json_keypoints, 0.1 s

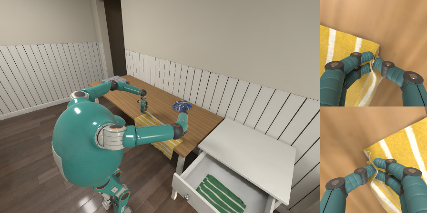R 587 -254 841, 5 -1 -100, -88 47 -5, 0, tips 0 -6 142, 12 8 145, -12 7 145. L 594 242 844, 6 -1 -100, 96 29 5, 0, tips 0 8 143, 12 -8 144, -12 -9 145. Base. Camera -180 -701 1666, 63 58 -52, 70 -71 5
{"right": {"points": [580.8, -253.3, 961.3, 595.8, -258.7, 841.9, 578.3, -249.2, 841.0], "thumb": [0.0, -5.5, 142.4], "index": [11.5, 7.8, 144.7], "middle": [-11.5, 7.0, 144.5]}, "left": {"points": [586.7, 243.8, 963.5, 603.5, 245.0, 844.2, 584.4, 239.2, 843.2], "thumb": [0.0, 8.0, 142.8], "index": [11.5, -8.4, 144.4], "middle": [-11.5, -9.2, 144.7]}, "base": [0.0, 0.0, 0.000]}

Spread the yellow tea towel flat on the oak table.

{"right": {"points": [581.0, -253.2, 961.7, 596.2, -258.7, 842.4, 578.5, -249.2, 841.4], "thumb": [0.0, 0.2, 139.8], "index": [11.5, 2.1, 142.4], "middle": [-11.5, 1.7, 142.2]}, "left": {"points": [586.9, 244.1, 963.7, 603.7, 245.3, 844.4, 584.6, 239.5, 843.3], "thumb": [0.0, 1.2, 139.7], "index": [11.5, -3.3, 142.4], "middle": [-11.5, -4.4, 143.0]}}
